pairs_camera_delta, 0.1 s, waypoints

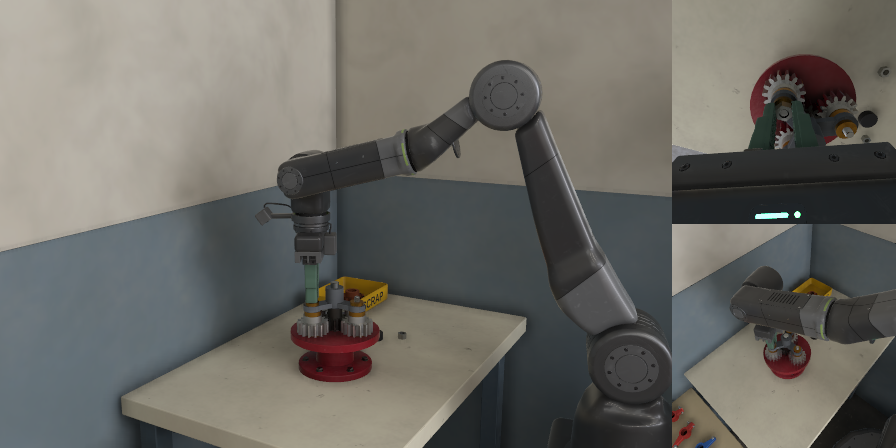R -44 128 1274, 1 98 21, 8 -21 97, 17. Base. Camera 1347, -1 -98 -21

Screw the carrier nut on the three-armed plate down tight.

position x=+0 y=+0 z=+0 rotation rx=+0.0 ry=+0.6 rz=+0.1 grip=+11 | base forward=+0 left=-1 turn_left=+0.0
